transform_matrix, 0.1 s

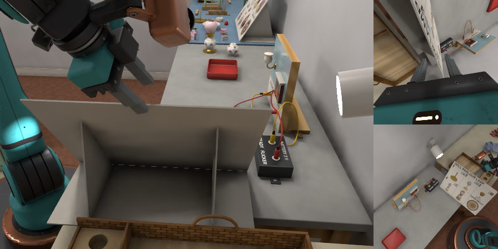R 451 -223 292, 42 40 -81, 4 89 46, 45. Camera 550 -657 515, -6 84 -54, 100 7 0
matrix: -0.907 0.035 0.419 0.451 0.221 0.888 0.404 -0.223 -0.358 0.459 -0.813 0.292; gripper: 0.045

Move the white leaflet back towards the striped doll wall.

matrix: -0.919 0.003 0.395 0.443 0.201 0.864 0.461 -0.227 -0.339 0.503 -0.795 0.285
